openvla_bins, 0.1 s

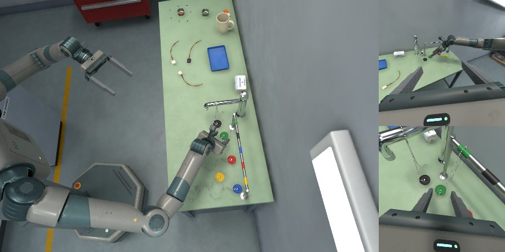R 163 57 1314, 46 -14 88, 78 54 -32, 59. L -301 -191 1153, 81 57 13, -40 70 -59, 128. Camera 1299, -10 -39 -92

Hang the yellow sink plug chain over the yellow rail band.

125 141 119 129 131 140 122 128 128 128 128 128 128 255
